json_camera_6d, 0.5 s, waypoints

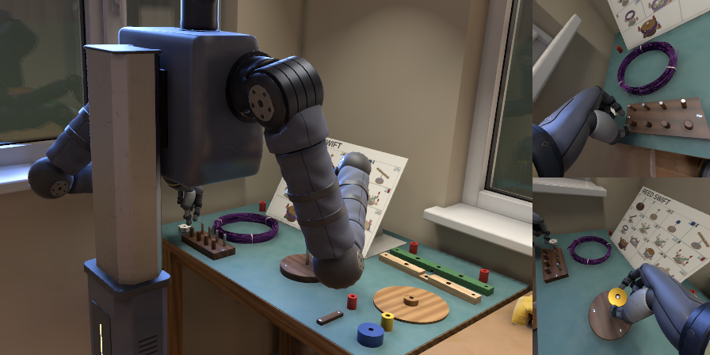R 114 107 1483, -45 84 30, 14 -27 95, 21, tips 16 22 125, 15 72 125, 6 45 63, -10 42 56, -22 41 51. L -209 116 1652, -4 96 28, -37 25 -90, 10, tips 15 -29 124, 15 -64 126, 6 -44 75, -10 -40 67, -21 -39 60. Base. Camera 658, 4 -96 -28
{"right": {"position": [0.114, 0.107, 1.483], "rotation": [-0.884, -0.468, -0.004, 0.138, -0.268, 0.953], "gripper": 0.021, "thumb": [0.016, 0.022, 0.125], "index": [0.015, 0.072, 0.125], "middle": [0.006, 0.045, 0.063], "ring": [-0.010, 0.042, 0.056], "little": [-0.022, 0.041, 0.051]}, "left": {"position": [-0.209, 0.116, 1.652], "rotation": [0.928, 0.140, -0.344, -0.369, 0.248, -0.895], "gripper": 0.010, "thumb": [0.015, -0.029, 0.124], "index": [0.015, -0.064, 0.126], "middle": [0.006, -0.044, 0.075], "ring": [-0.010, -0.040, 0.067], "little": [-0.021, -0.039, 0.060]}, "base": [0.000, 0.000, 0.000]}

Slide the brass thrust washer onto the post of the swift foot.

{"right": {"position": [0.114, 0.121, 1.487], "rotation": [-0.884, -0.467, -0.004, 0.138, -0.269, 0.953], "gripper": 0.006, "thumb": [0.017, 0.030, 0.123], "index": [0.016, 0.064, 0.124], "middle": [0.006, 0.045, 0.063], "ring": [-0.011, 0.042, 0.057], "little": [-0.021, 0.041, 0.052]}, "left": {"position": [-0.209, 0.116, 1.653], "rotation": [0.928, 0.140, -0.344, -0.370, 0.248, -0.895], "gripper": 0.010, "thumb": [0.014, -0.029, 0.124], "index": [0.015, -0.064, 0.126], "middle": [0.006, -0.044, 0.075], "ring": [-0.011, -0.040, 0.066], "little": [-0.021, -0.040, 0.060]}, "base": [0.000, 0.000, 0.000]}
